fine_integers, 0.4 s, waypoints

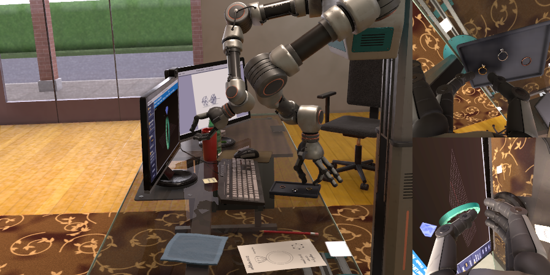R 624 -204 168, 83 -14 -55, -54 9 -84, 13, tips 0 -17 145, 23 14 147, 0 14 147, -23 14 147. L 211 53 43, 0 0 -100, 82 -58 0, 23, tips 0 21 145, 23 -103 129, 0 -19 146, -23 -102 129. Base. Camera 510 1698 666, 4 -96 -26, -100 -3 -4
62385,-20400,16816,-14984,17771,-9627,1333,0,-1665,14526,2303,1439,14668,0,1438,14668,-2303,1439,14668,21126,5276,4311,-27888,-14424,-8,2257,0,2111,14491,2303,-10251,12915,0,-1916,14627,-2303,-10244,12917,0,0,0

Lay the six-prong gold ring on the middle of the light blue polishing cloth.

62395,-20415,16812,-14983,17773,-9630,1297,0,-1622,14511,2303,1465,14625,0,1465,14625,-2303,1465,14625,21083,5046,1966,-27906,-14443,-22,2298,0,2123,14500,2303,-10257,12908,0,-1950,14637,-2303,-10298,12954,0,3,2
